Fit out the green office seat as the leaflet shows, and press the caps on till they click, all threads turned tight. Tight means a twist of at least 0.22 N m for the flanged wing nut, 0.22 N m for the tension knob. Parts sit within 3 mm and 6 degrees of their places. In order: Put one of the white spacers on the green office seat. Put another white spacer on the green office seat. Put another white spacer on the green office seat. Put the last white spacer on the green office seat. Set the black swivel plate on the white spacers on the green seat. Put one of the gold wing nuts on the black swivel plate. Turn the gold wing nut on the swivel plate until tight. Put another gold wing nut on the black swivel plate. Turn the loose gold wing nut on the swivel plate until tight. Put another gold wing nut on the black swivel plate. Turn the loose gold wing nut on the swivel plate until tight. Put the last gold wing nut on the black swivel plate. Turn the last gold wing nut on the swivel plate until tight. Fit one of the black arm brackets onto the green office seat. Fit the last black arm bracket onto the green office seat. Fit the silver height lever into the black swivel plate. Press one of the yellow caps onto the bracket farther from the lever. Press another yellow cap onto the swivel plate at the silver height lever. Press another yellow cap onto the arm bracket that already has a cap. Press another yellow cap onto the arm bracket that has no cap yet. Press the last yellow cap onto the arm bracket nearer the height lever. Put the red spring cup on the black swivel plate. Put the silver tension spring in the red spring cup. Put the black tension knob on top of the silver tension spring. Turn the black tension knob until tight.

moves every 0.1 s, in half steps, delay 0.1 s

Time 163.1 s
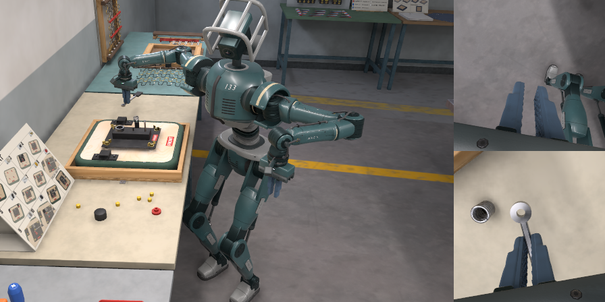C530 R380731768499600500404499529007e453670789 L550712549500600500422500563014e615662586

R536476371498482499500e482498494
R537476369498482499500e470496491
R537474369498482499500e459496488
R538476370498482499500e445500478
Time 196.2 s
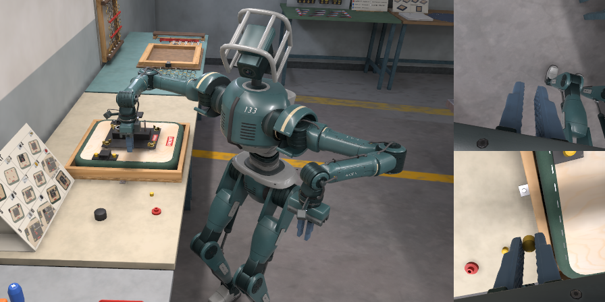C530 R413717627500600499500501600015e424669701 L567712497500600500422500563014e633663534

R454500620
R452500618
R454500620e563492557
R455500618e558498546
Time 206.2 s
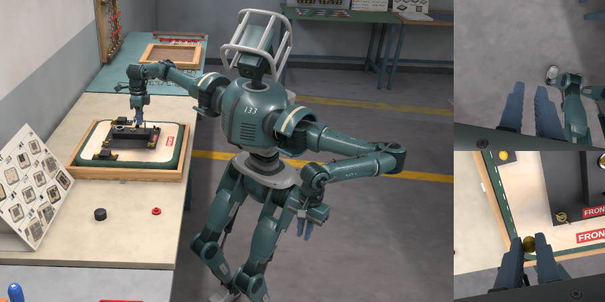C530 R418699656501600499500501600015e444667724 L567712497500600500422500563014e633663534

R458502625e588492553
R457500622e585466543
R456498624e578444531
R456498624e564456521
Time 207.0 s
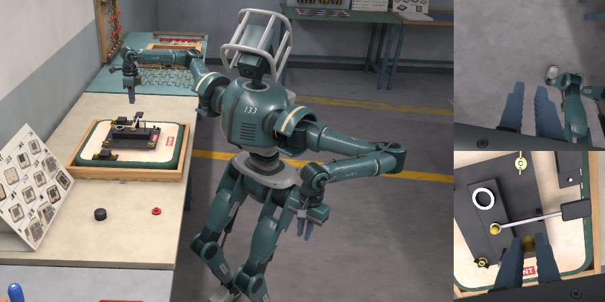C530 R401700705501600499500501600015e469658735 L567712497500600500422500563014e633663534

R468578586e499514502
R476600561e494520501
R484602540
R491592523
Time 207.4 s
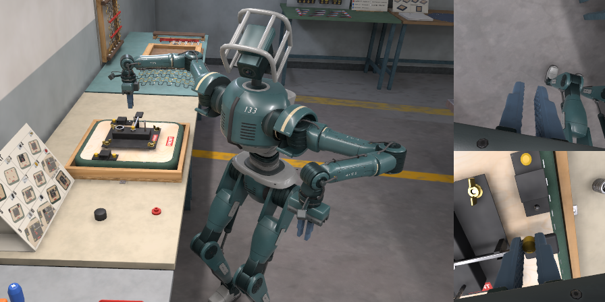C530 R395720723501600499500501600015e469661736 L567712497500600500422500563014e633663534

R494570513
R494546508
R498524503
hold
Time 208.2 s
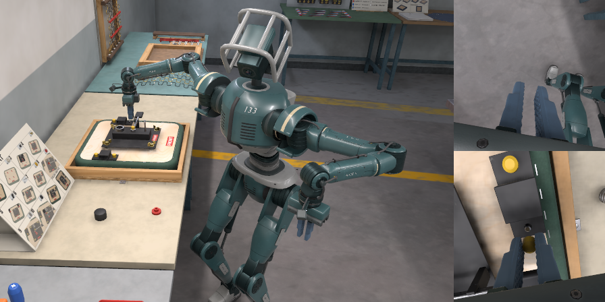C530 R393732726500600499500501600015e466662735 L567712497500600500422500563014e633663534

R486516500
R494516498
R500514500
R500514500
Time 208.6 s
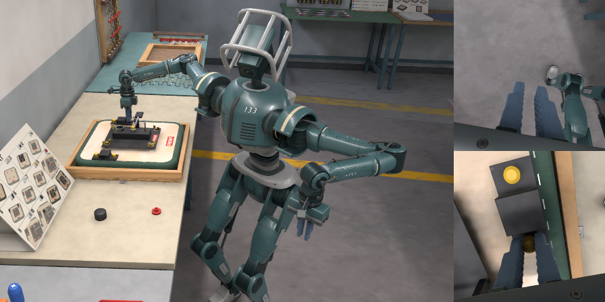C530 R391735725500600499500501600015e464663734 L567712497500600500422500563014e633663534

R500516500
R500514500e500506500
R500512500e500506500
R501512498e500504500
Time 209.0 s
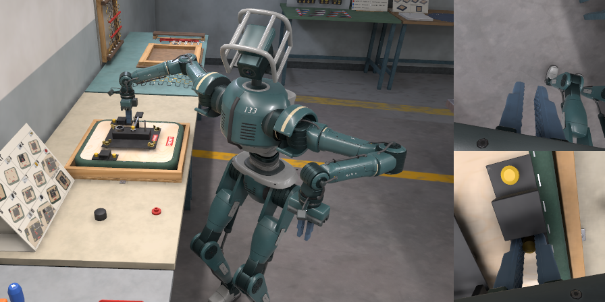C530 R391737726500600499500501600015e464663734 L568712497500600500422500563014e633663534

R501514498e500502500
R501512498e500502500
R501504498e500500500
R501498498e500500500
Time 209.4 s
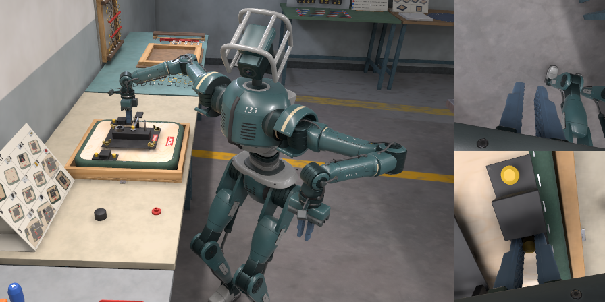C530 R391737726500600499500501600015e464663734 L568712497500600500422500563014e633662534

R501496498e502504501
Re502504501
hold
hold
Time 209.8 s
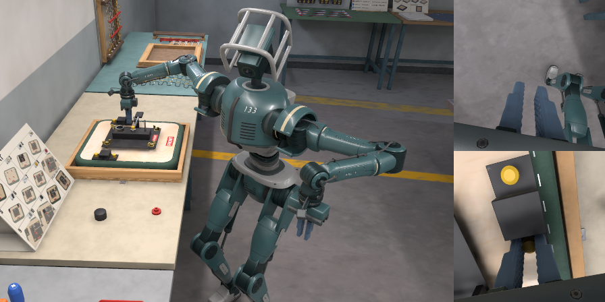C530 R391737726500600499500501600015e464664734 L567712497500600500422500563014e633662534

R500498500500500500500
hold
hold
hold
R500500500
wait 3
R500500500500500500510
hold
hold
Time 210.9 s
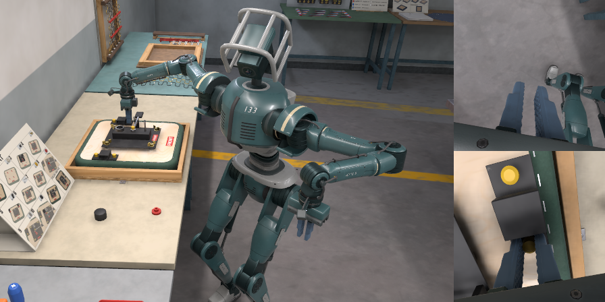C530 R391737726500600499500501600021e464664734 L567712497500600500422500563014e633662534

hold
hold
R500486500
R501464498500500500525
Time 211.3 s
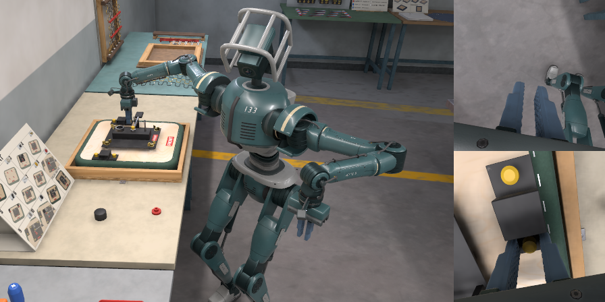C530 R391736726500600499500501600025e464664734 L567712497500600500422500563014e633662534

R504436491
R507414480500498500500e517490504
R518416451500496500500
R530434416500496500500
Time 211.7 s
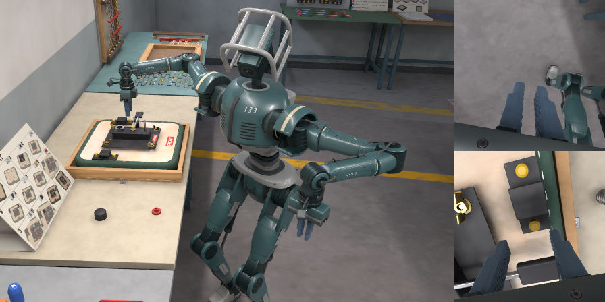C530 R392722722500600499499501600050e466662735 L567712497500600500422500563014e633662534

R539458390500496500500
R541480380500496500500e494500498
R544496376500496497500e483504496
R545502375498494499500e471508492
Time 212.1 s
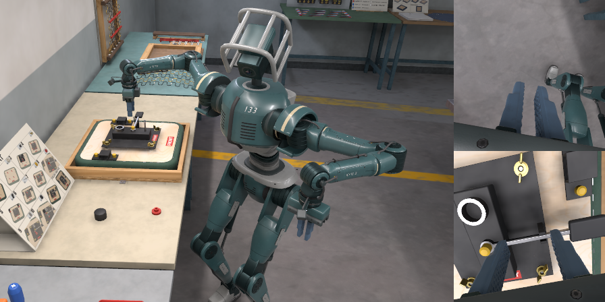C530 R401714699499600500496500600050e468660735 L567712497500600500422500563014e633662534

R544502372498494499500e457506484
R544500372498494499500e443504477
R546502373498494499500e432512468
R543500374498494499500e420516460
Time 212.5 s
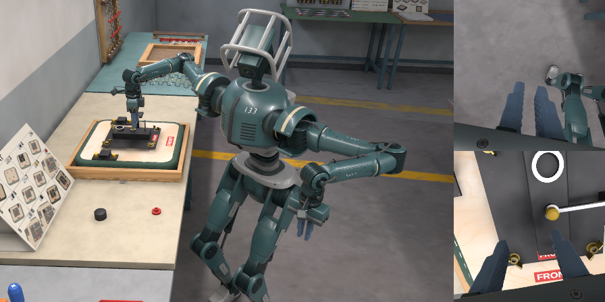C530 R410714672500600500492500600050e459661732 L567712497500600500422500563014e633663534

R544502376498494499500
R545502375500492500500
R545502375500492500500
R545500375498494499500
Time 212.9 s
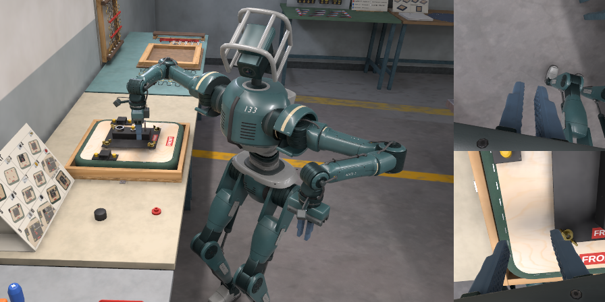C530 R420714646499600501486499599050e441665721 L567712497500600500422500563014e633662534

R544500376498494499500
R545500375498494499500
R545502375500494500500e433518364
R544500376500494500500
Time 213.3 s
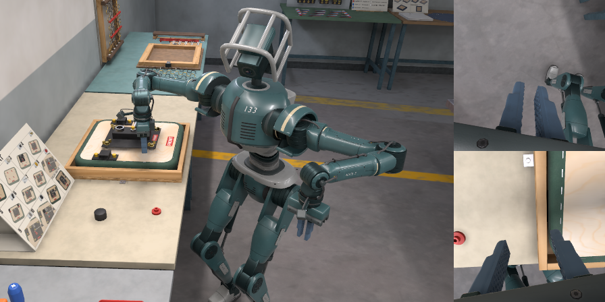C530 R431714616500600501481499598050e418671689 L567712497500600500422500563014e633662534

R544506376500494500500
R544516376498494499500
R541540387497494500500
R535566402497494500500
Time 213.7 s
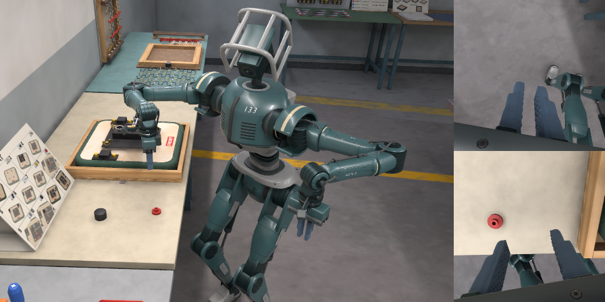C530 R439716592500600501478499597050e413674665 L567712497500600500422500563014e633662534

R526594425500494500500
R517616448
R510618468497496500500
R507602480e512540487
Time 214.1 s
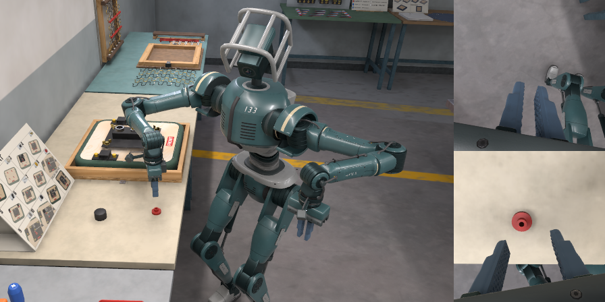C530 R445737578500600501475499597050e415683647 L567712497500600500422500563014e633662534

R504570488
R501532496
hold
R499500502500500500500
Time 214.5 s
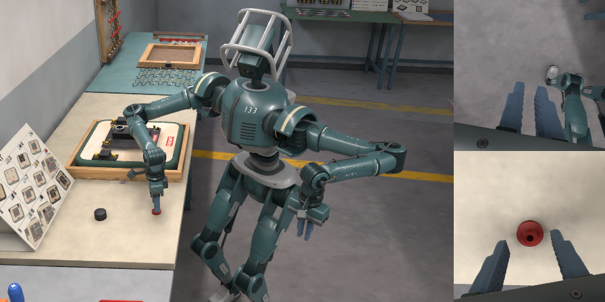C530 R446749575500600500474500596050e417689645 L567712497500600500422500563014e633662534

hold
R500510500
R499524502501500498500
R499530502
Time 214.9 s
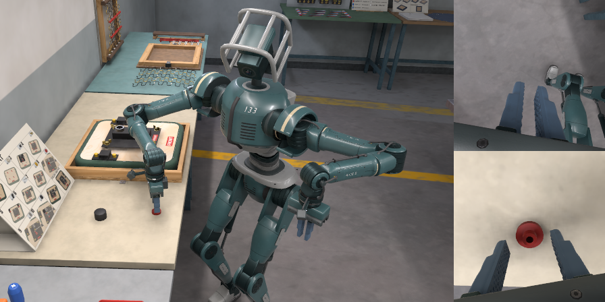C530 R446751576500600500474500596050e418690645 L567712497500600500422500563014e633662534

R500528500
R500518500
hold
hold
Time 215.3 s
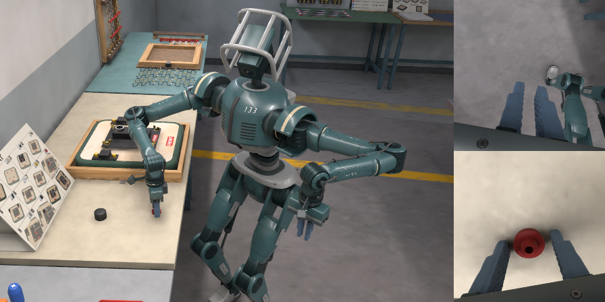C530 R446755576500600501474499596050e418692645 L567712497500600500422500563014e633662534

R500500500498500499479
hold
hold
hold
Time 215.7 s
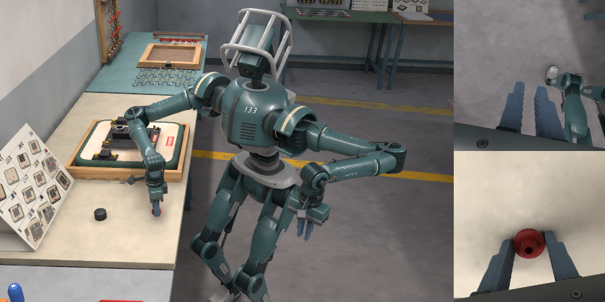C530 R446755576501600500474500596035e418692646 L567712497500600500422500563014e633662534

hold
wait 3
R498472506
R496440512
R493412524
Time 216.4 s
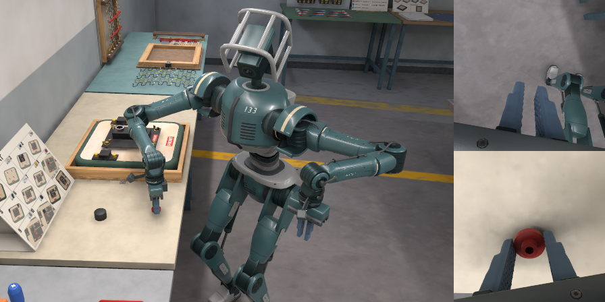C530 R445749577501600500474500596034e417690647 L567712497500600500422500563014e633662534

R487400540
R475408566
R468424590
R463444607
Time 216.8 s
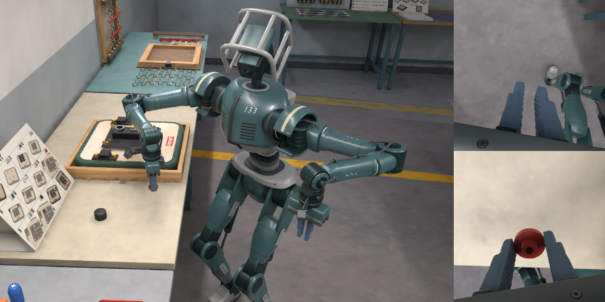C530 R441732587501600499474501596034e414682655 L567712497500600500422500563014e633662534

R460460614
R461468617
R460472619
R460472619
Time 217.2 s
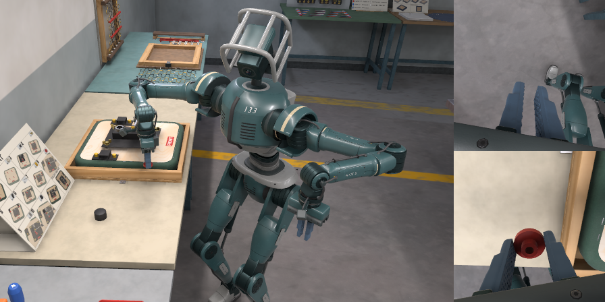C530 R432722615501600499474501596034e418674689 L567712497500600500422500563014e633662534

R461472620
R467472622
R473472621
R479472623
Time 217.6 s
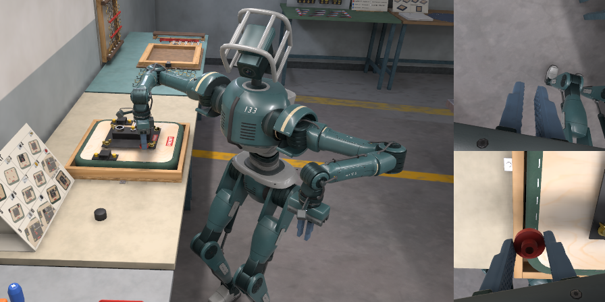C530 R424716641501600499474501596034e435666715 L567712497500600500422500563014e633662534

R486474623e610478591
R493474623
R499474619
R501478606
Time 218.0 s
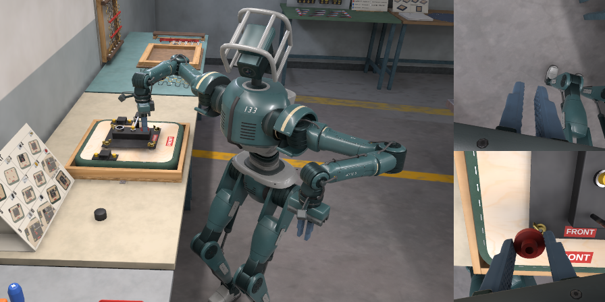C530 R422711664501600499474501596034e453663729 L567712497500600500422500563014e633662534

R502484587
R499492563
R499500539
R500502517
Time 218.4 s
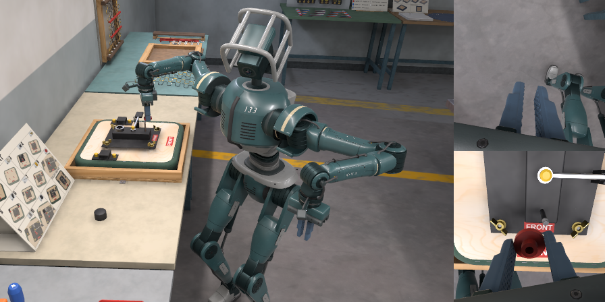C530 R423708681501600499474501596034e472661736 L567712497500600500422500563014e633662534

R501502506
hold
hold
R480508510
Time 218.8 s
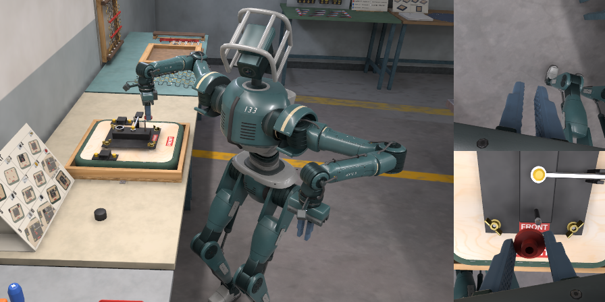C530 R423709682501600500474500596034e474661737 L567712497500600500422500563014e633662534

R466514520e490504497
R475516514e493510500
R492516504e499508502
R500526500e502500501
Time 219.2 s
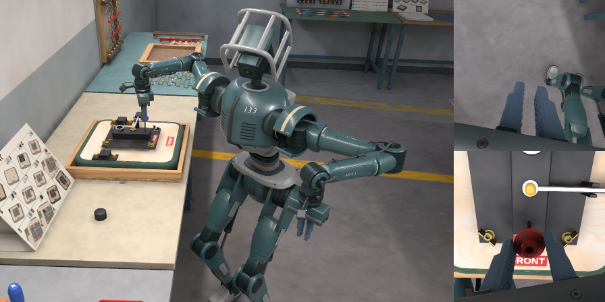C530 R418712685501600500474501596034e472662737 L567712497500600500422500563014e633663534

R501536498
R500540500
R500540500
R500540500
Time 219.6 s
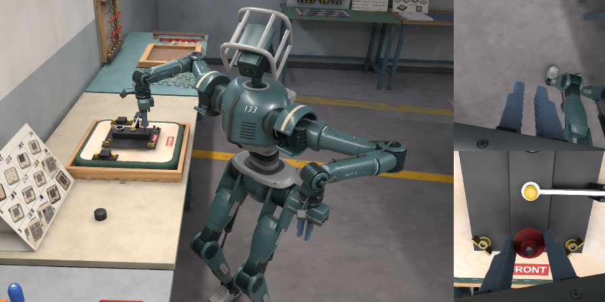C530 R418719685501600500474500596034e472661737 L567712497500600500422500563014e633662534

R500538500
R500528500
R500516500
hold
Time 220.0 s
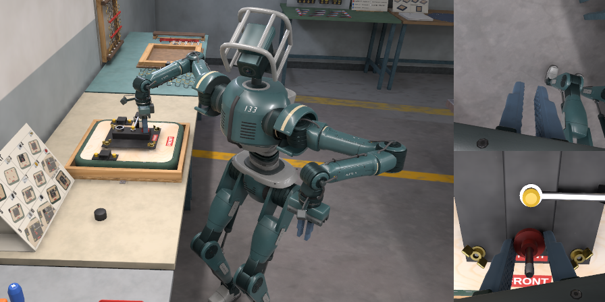C530 R418726685501600500474500596034e472661737 L567712497500600500422500563014e633662534

R500502500
hold
hold
R500500500
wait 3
R500500500500500500510
hold
hold
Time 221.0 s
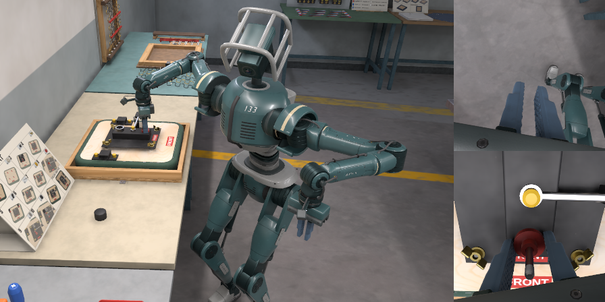C530 R418726685501600500474500596034e472661736 L567712497500600500422500563014e633662534

hold
R500490500
R500468500
R500444500
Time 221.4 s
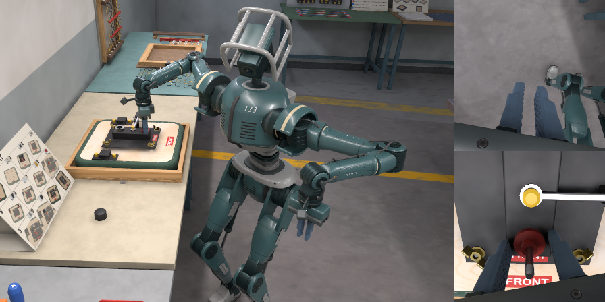C530 R418725685501600500474500596044e472661737 L567712497500600500422500563014e633662534

R500428500
R496426512500500500497e506504502
R485438541e517504504
R473456576e525500506
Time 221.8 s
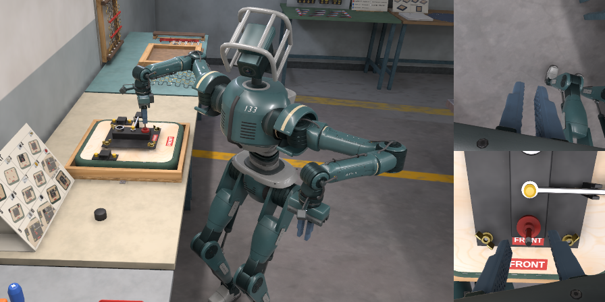C530 R418712686500600500474500596041e473660737 L567712497500600500422500563014e633661534

R463476607e530500506
R459490620e524498505
R457500626e509502501
R456500628e500500500
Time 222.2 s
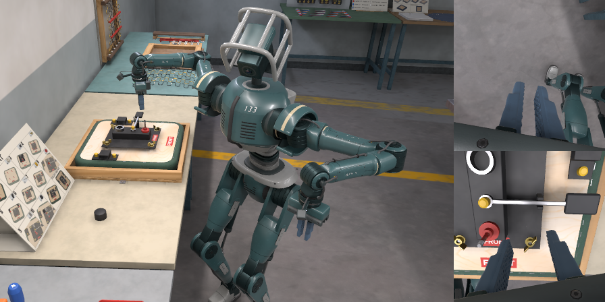C530 R411705706501600499474501596041e478660738 L567712497500600500422500563014e633661534

R456502628e487502498
R456508628
R455522625500500503500
R459542616
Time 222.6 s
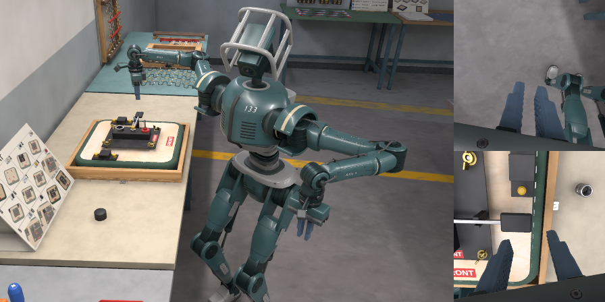C530 R401706733501600499474502596041e475661737 L567712497500600500422500563014e633661534

R466572599
R473598579e458530490
R479618557e464540492
R486622537e468542490 Le500498500
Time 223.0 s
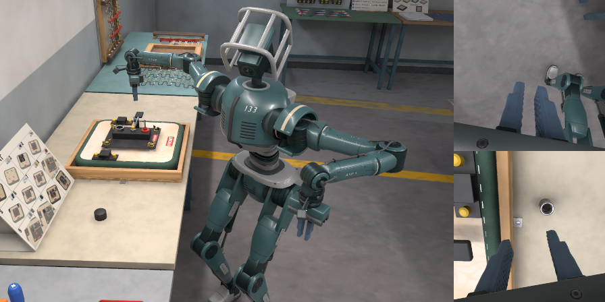C530 R393723756500600498474502597041e464666735 L567712497500600500422500563014e633662534

R490610525e472540487
R493582517
R496540509
hold
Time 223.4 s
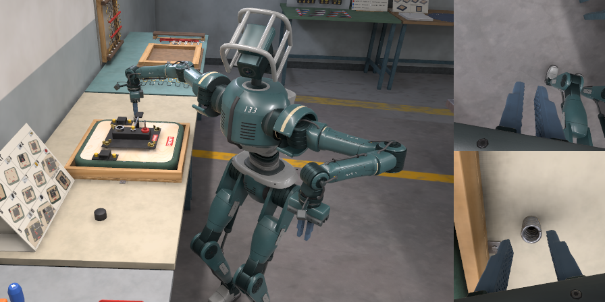C530 R391744761500600499474501596041e459673732 L567712497500600500422500563014e633662534

hold
hold
R501522498
R502542497
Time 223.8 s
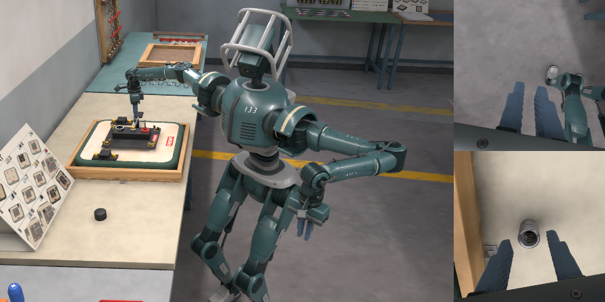C530 R391744761499600499474501596041e459673732 L567712497500600500422500563014e633662534

R500544497
R498534499
R500518500
hold
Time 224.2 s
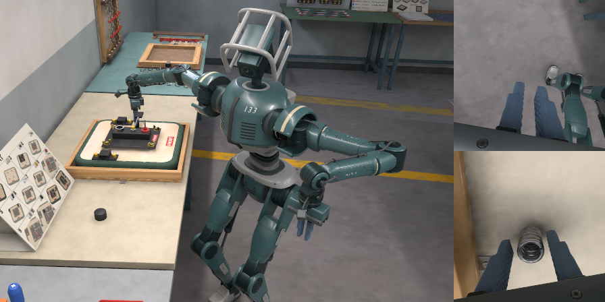C530 R391753761499600499474501596041e457676731 L567712497500600500422500563014e633662534

hold
R502500501503500500480
hold
R500500500500500500500
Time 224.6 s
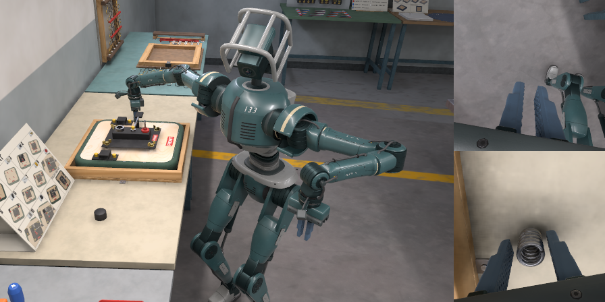C530 R391753761499600500474500596036e458675731 L567712497500600500422500563014e633662534

hold
hold
hold
R500500500500498500493
hold
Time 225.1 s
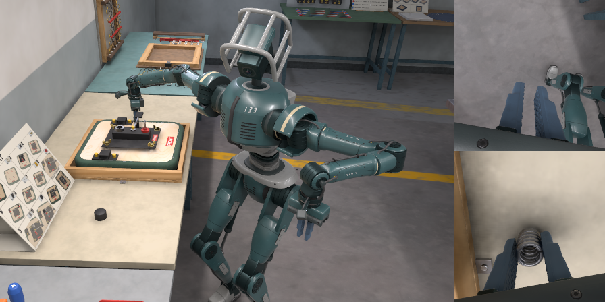C530 R391753761499600500474500596028e458675731 L567712497500600500422500563014e633662534

R500500500500500500500
hold
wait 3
R503470492
R505434486
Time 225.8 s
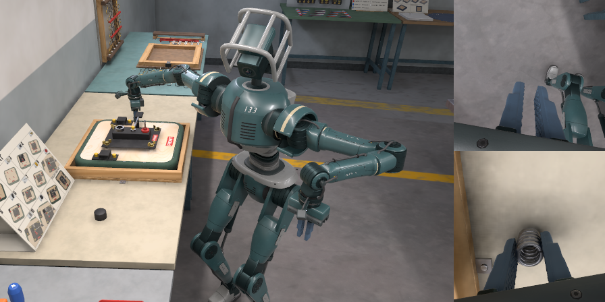C530 R391752760500600500473500596028e459674732 L567712497500600500422500563014e633662534

R510400480e536464518
R511380471e542464517
R515378454e546462515 Le500498500
R524388436e545464512
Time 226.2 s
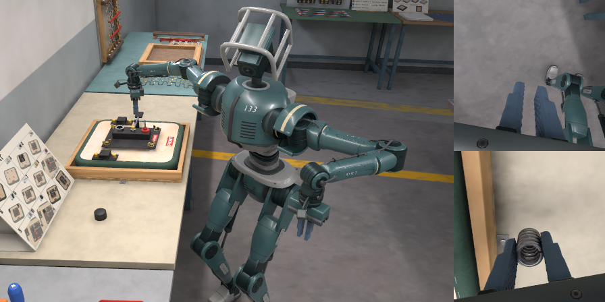C530 R393733756499600500473500596028e465668735 L567712497500600500422500563014e633661534

R534408411e551472512
R539432393e547480509
R543458381e540486506
R546476373e531496505
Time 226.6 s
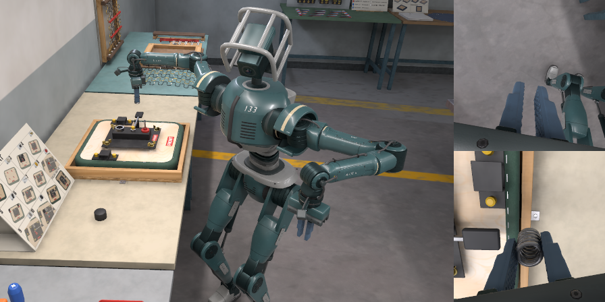C530 R400713739499600501473499596028e476661737 L567712497500600500422500563014e633661534

R548482370e520496502
R548482370e509500501
R548484370
R547484372
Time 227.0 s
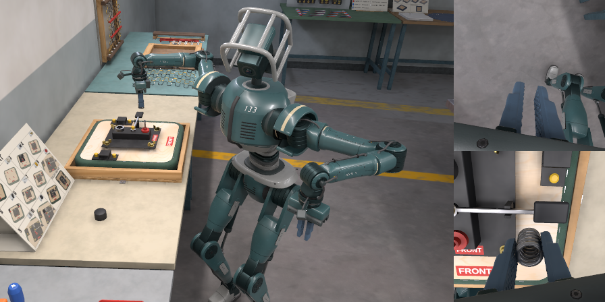C530 R410708712499600501473499596028e481660738 L567712497500600500422500563014e633662534

R544488384e469502495
R536490401
R527498428
R517504456
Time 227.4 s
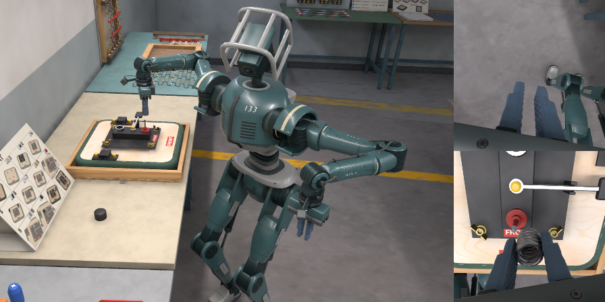C530 R420705686499600501473499596028e474660737 L567712497500600500422500563014e633661534

R508504479
R501502491
hold
hold
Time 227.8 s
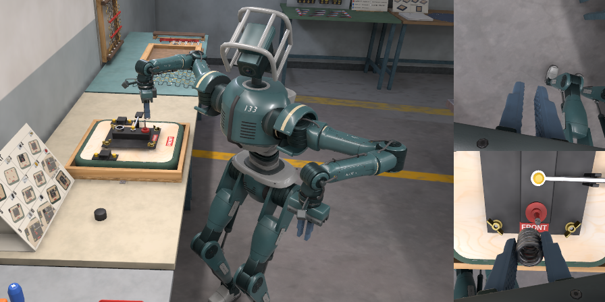C530 R422706682500600500473500596028e473660737 L567712497500600500422500563014e633661534

R486506512
R475512521
R481516516
R494516505
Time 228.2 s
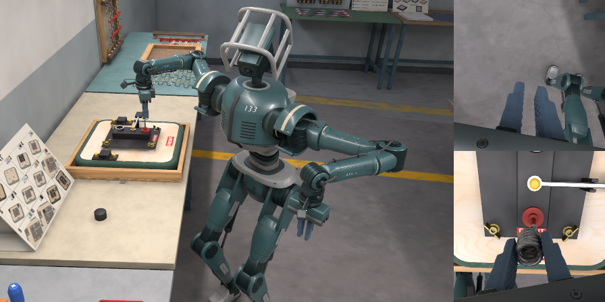C530 R418708684500600500473500596028e472659737 L567712497500600500422500563014e633661534

R500522500
R502530501
R500534500e502506501
R500534500
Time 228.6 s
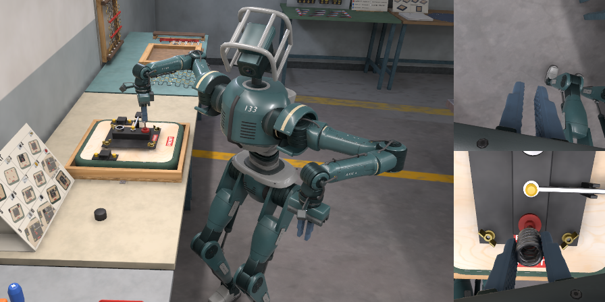C530 R418713685500600500473500596028e473660737 L567712497500600500422500563014e633661534

R500532500
R500532500
R500524500
R500514500
